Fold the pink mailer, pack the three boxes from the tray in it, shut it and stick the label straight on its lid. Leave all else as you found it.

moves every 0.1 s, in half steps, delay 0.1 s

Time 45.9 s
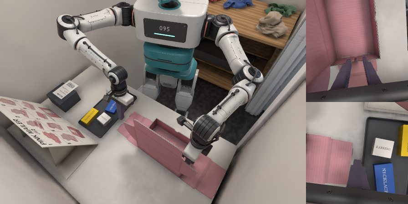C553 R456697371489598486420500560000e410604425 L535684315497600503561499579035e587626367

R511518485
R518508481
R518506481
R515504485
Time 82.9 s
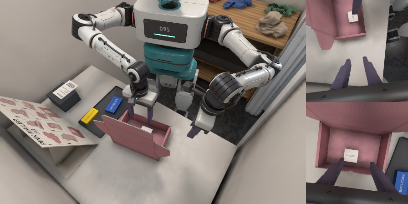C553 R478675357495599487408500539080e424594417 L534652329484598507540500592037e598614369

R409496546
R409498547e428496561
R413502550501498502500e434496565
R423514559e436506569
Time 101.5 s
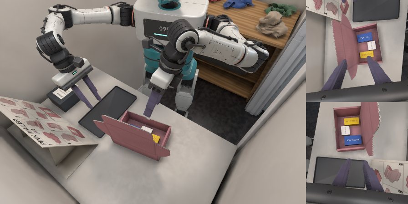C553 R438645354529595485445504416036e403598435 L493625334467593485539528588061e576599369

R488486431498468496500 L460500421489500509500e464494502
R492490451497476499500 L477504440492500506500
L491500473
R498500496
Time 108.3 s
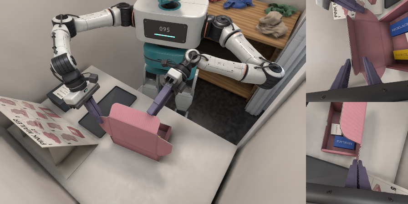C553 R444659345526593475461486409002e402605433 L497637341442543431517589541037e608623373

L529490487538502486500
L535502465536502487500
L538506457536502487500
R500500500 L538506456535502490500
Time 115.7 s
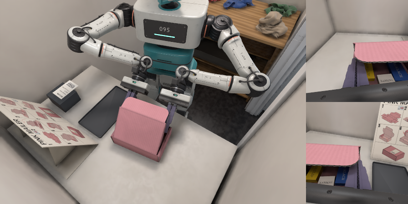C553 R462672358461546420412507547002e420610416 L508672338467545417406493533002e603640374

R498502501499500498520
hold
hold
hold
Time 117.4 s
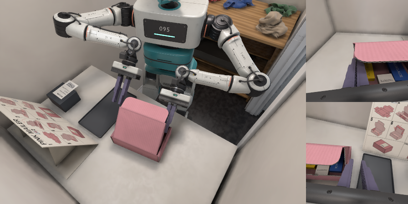C553 R455660371469569434410503544022e405598432 L508672338467545417406493533002e603640374

R491446493531492491500
R493448494531486496500
R497470499528460519500
R500492500525428544500
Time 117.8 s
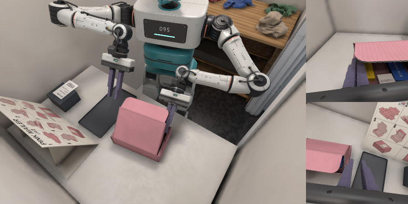C553 R454650370477582447405492529022e402593439 L508672338467546417406493533002e603640374

R498500501524414557500
R498500501523412560500e504482505
R500500500525410559500
R506496498524414555534
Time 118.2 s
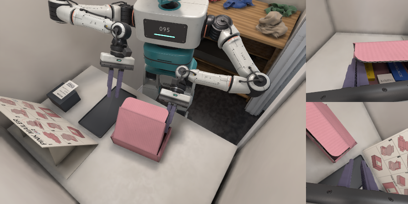C553 R454650370477582447421453462022e403590440 L508672338467545417406493533002e603640374

R535478491517438540500
R569460484510462524500e558458458
R587468469507474517500e574460444
R590488457506478515500e582478437
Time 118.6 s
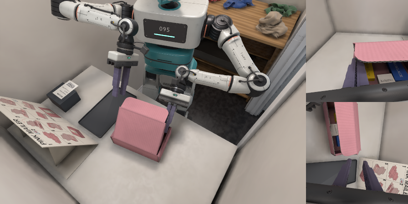C553 R467644366477582447452444433055e413583432 L508672338467545417406493533002e603640374

R587504450506480513500e584492438
R582510452505480511500e579500446
R556526467503486507500e553508462
R526540485
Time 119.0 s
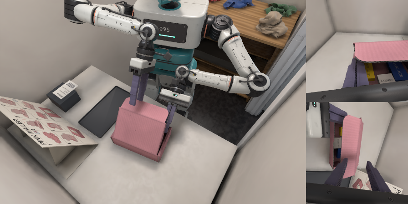C553 R483647357477582448466443425056e430582420 L508672338467546417406493533002e603640374

R507530495498498501500
hold
hold
hold
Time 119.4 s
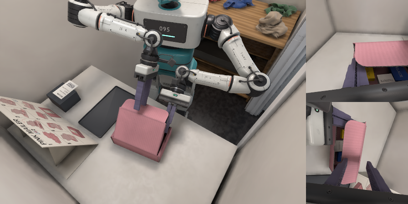C553 R484651356477582447467442425056e431584419 L508672338467545417406493533002e603640374

L498498501500500500520
hold
hold
hold
hold
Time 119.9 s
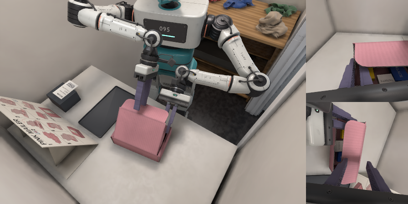C553 R484650356477582447467442425056e431584419 L508672338468546417406493533022e602640374

hold
L501500502
L502498506
L515488524502500499500
L532472549504500498500e520484500
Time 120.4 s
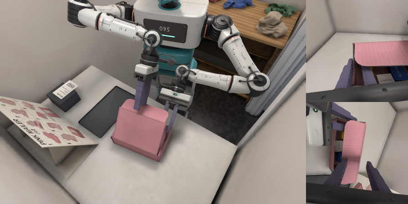C553 R484651356477582447467443425056e431584419 L509671341467546417406493533022e603640374

L550474542511500495500e537466506
L562494504524500490500e562458519
L553506477531502487500
L527508477534504488500
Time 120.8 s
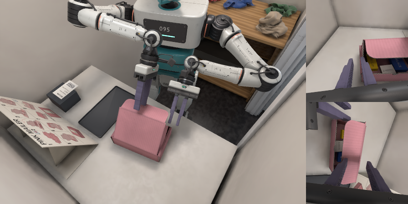C553 R484650356477582447467442425056e430584419 L521668344470560426406494533022e614632377

L506504484534506488500
L502504488533506486500
L500504489534506488500
L500504489532506488500
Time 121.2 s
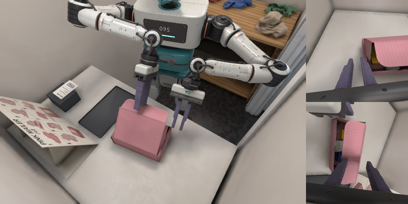C553 R484650356477582447467442425056e431584419 L522669340474579445407494536022e614626376

L500504489532506488500
L502504490534506488500
L502502490534506488500
L502502490532506488500e462482483
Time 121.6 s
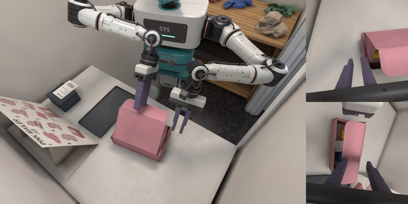C553 R484650356477582447467442425056e431584419 L522670338480593468408493539022e608623373

L501500493520528485500e473480488
R500502500 L501500497498568479500
L500500500485596476500
L500498500482604477500
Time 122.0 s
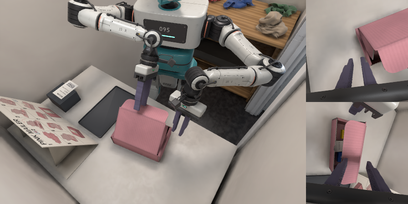C553 R484651356477582447467443425056e431584419 L522670337483596479433504574022e604620371

L500500500482604477540
L502502499480604478540
L495506498489588485540
L487514495505558496540e489500496
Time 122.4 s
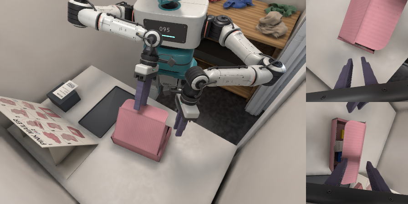C553 R484651356477582447467442425056e431584419 L522670337482597481503520598048e604620371

L478518490514536503540
L478518490517530504524
L479518492519528505500
L479518492519528505500
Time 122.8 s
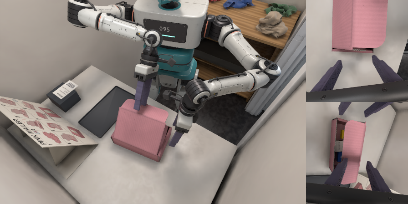C553 R484651356477582447467442425056e431584419 L517674335477597499527507596090e599622369

L480526493514524503500
L478534499508516503500
L483540501505508502500
L491540499
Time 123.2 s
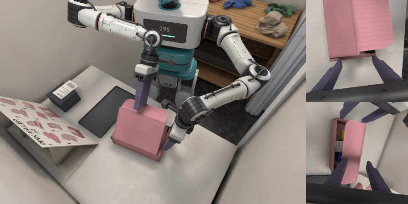C553 R484651356477582447467443425056e431584419 L513681335476596511540500592090e592625368

L498530501
L500524500
hold
hold
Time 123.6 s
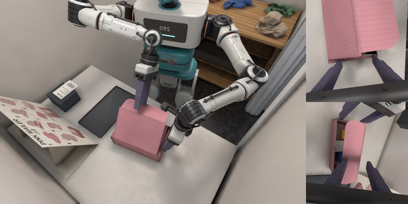C553 R484650356477582447467442425056e431584419 L512682335475596511540500592090e592626368

L500524500498500496500
R501512497
R504532500
R505548502
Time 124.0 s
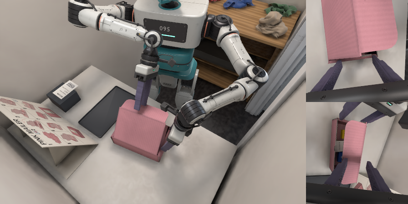C553 R485653357477582447467442425056e431585418 L512682335475596511540500592090e592626368

R505554502
R503554501
R502548499
R499540494
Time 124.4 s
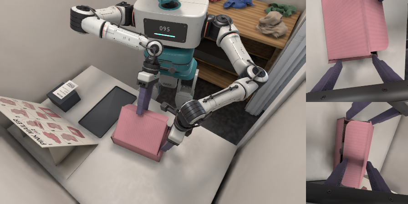C553 R485664358477582447467442425056e432590415 L512682335475596511540500592090e592626368

R496532486
R492524482
R491518480e499506498
R492520482506500498500e497506499
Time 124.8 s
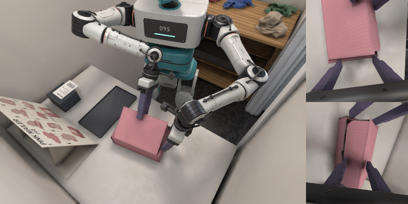C553 R485669356477582448467443425056e432593414 L512682335475596511540500592090e591626368

R494526485513500494500
R493522490512500493500
R494512492
R495506493502500499500
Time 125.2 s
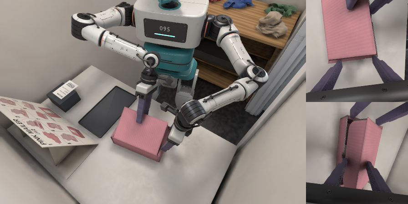C553 R484673355481586453466450421056e430595414 L512682335475596511540500592090e591626368

hold
hold
R495512493510500498500
R494516492519500494500
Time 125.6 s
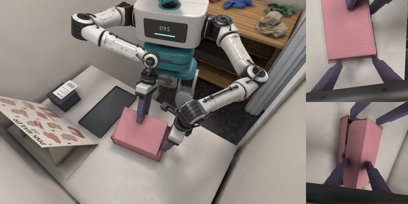C553 R484673355481588456465452419056e430596413 L512682335475596511540500592090e591626368

R494518492522500491500
R495516493522500491500
R497516497522500491500
R497514499520500491518
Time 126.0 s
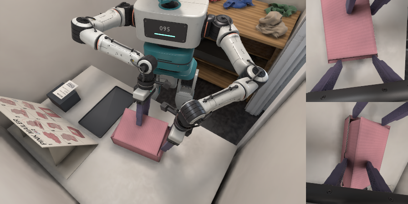C553 R484676355488595471463468413056e429600413 L512682335475596511540500592090e591626368

R501510506513500494500
R504506515
R508508518
R508512518
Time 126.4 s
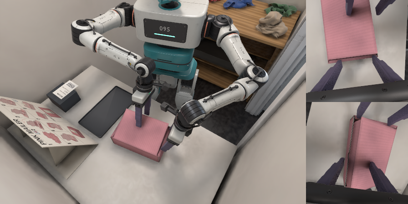C553 R485677358490596475462473412075e429601413 L512682335475596511540500592090e592626368

R506524515
R503532507e505508496
R502534504
R500528500
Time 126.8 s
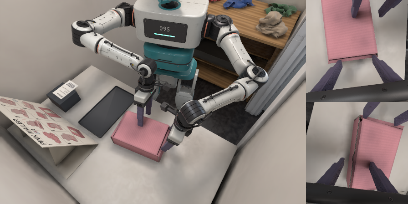C553 R486683360490596475462473412075e429602412 L512682335475596511540500592090e592626368

R499520498
R499512498
hold
R499506498
hold
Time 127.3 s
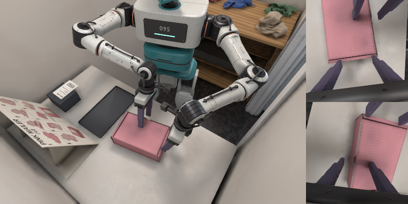C553 R486685360490596475462473412075e429604412 L512682335475596511540500592090e591626368

hold
R499468492503500497495 L496482506497502499460
R497432482501498493500 L490444517496502502460e509474501
R489430459497496484500 L471432543489504511460e523474503
R485450439493492475500 L455452572486506519500e531492506
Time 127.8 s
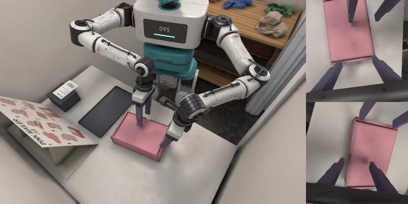C553 R485674355496597475462475411070e426600414 L509673339472596508542505591071e594623368

R484466426494490470495 L446468582488508523461e532504508
R483468425492490471500 L441472582488508523500
R484468426492490471495 L434478580489510524500
R482466427491490469500 L425482573489510524500
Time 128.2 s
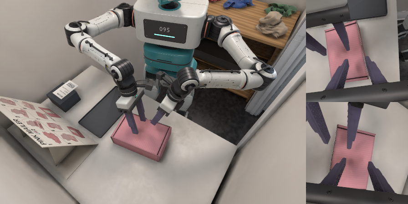C553 R482666339520594471464480409060e420606416 L496667357456590500545522587033e598624369

R481468425491490469495e497524497 L413490561487510525500
R481468425491490469500 L404496550487510525500
R484466426492490471495 L401502538487508525500
R484468433493490473500 L397504529487508525500
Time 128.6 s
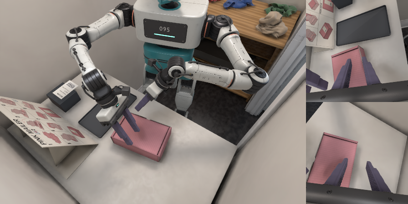C553 R478659323543584469466483407050e422612414 L476665369440580495545539580032e589628368

R489480459493494483495 L395508525486510523500e442526497
R494496485496500495500 L395508525486508523500e439528500
R498500496498502501495 L395506525486508523500e434530504
L395506525486508523500
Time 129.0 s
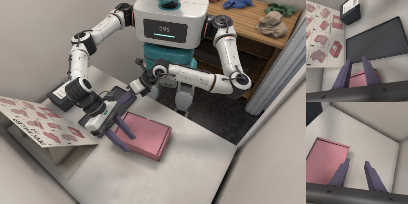C553 R476656318551580468467483407040e426614412 L453667375427568492542554573032e575634368

R500500500500500500495 L396508527486508523500
R498500501 L399508532486508523500
R498500501500500500495 L402508535486508523500
L404508539486508523500
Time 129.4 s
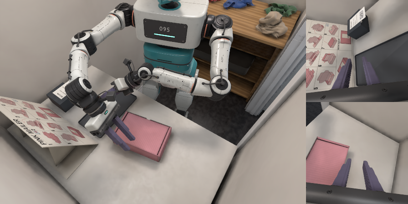C553 R476656318551580468468483407030e426614412 L430668382416553491536568564032e560643372

R500500500500500500495 L406508545488506523500
L408510548487506521500
R500500500500500500495 L408510548487506521500
L415508545487506521500
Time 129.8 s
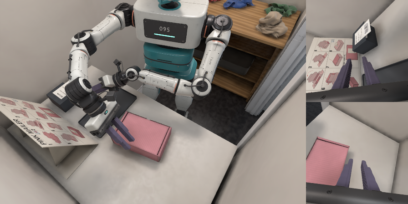C553 R476656318551580468468483407020e426614412 L409669393408538492528579555032e545652381

R500500500500500500495 L448506526492504512500
L483504507
R502500499500500500495
hold
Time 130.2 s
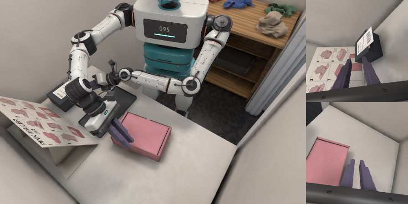C553 R476656318551580468468483407010e426614412 L403670397406533493524582552032e540655386

R500500500500500500497
L501502497
R500502500500500500497 L500502496
L500502496
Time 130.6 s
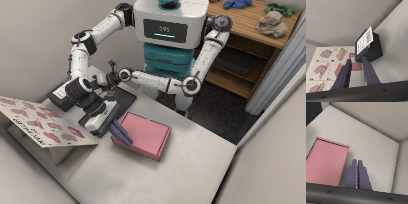C553 R477656318551580468468483407000e426614412 L403670397406533493524582552032e540655386

hold
hold
hold
B498500495
B494500481
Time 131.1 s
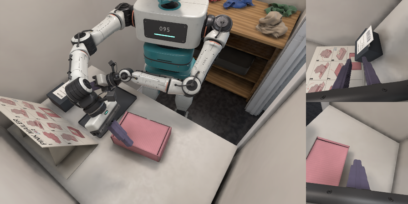C553 R476656318550580468467483407000e426614413 L403670396406533493524582552032e539655386

R496498502 L499500503 B490500463
L498500505 B487501451
B486501449
B488500456
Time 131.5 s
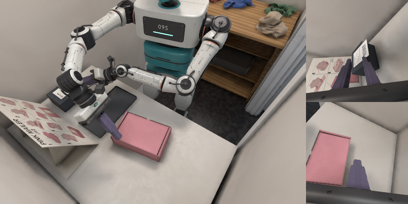C553 R459656329546580462457483411000e420614431 L396671416406533504530582549032e529655390

B492500472
hold
R505502496 L502500495
hold
